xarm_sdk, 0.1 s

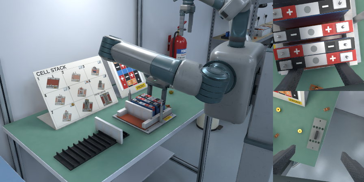R 454 -450 1228, 0 0 -100, 0 -100 0, 128. L 432 -40 884, 1 8 -100, 99 -16 0, 80. Base. Camera -142 1063 1510, 49 -77 -40, -84 -54 1
right.set_servo_cartesian([453.7, -449.7, 1228.3, -179.9, 0.1, 0.0])
right.set_gripper_position(850)
left.set_servo_cartesian([432.5, -40.1, 883.7, -179.9, -4.4, 80.8])
left.set_gripper_position(533)
base.move(0.0, 0.0, 0.0)

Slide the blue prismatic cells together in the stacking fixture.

right.set_servo_cartesian([453.5, -449.7, 1228.4, -180.0, 0.2, 0.0])
left.set_servo_cartesian([435.1, -19.7, 883.9, -179.9, -4.7, 80.8])
base.move(-0.1, 0.1, 0.0)
